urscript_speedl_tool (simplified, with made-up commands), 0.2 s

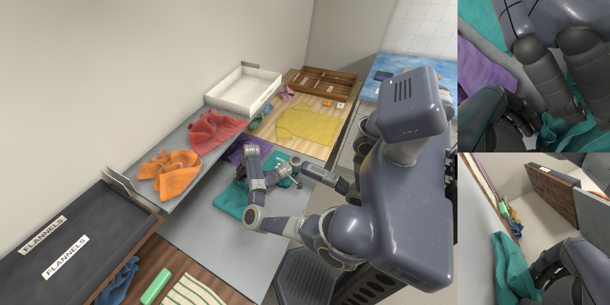R 61 934 644, -72 69 -6, -51 -59 -63, 19, tips 15 30 124, 21 64 125, 4 64 125, -13 64 122, -28 66 110. L -23 932 730, -63 77 -13, -52 -54 -65, 19, tips 15 -29 124, 21 -64 125, 4 -64 125, -12 -64 121, -28 -66 109. Base. Camera 978, -6 71 70, 100 8 0

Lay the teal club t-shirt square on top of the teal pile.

right: speedl(in_tool([-0.010, -0.027, -0.019, -0.01, 0.01, -0.01]), a=5)
right: rq_move(196)
right: set_thumb([0.000, 0.000, 0.000])
right: set_index([0.000, 0.006, 0.000])
right: set_middle([-0.001, 0.006, 0.000])
right: set_ring([0.000, 0.007, 0.000])
right: set_little([0.001, 0.005, 0.000])
left: speedl(in_tool([-0.006, -0.031, -0.018, 0.00, 0.00, 0.00]), a=5)
left: rq_move(193)
left: set_thumb([0.000, 0.005, -0.001])
left: set_index([0.000, -0.009, 0.000])
left: set_middle([0.000, -0.009, 0.000])
left: set_ring([0.000, -0.005, 0.001])
left: set_little([0.003, -0.008, 0.000])
set_base([0.000, 0.000, 0.00])
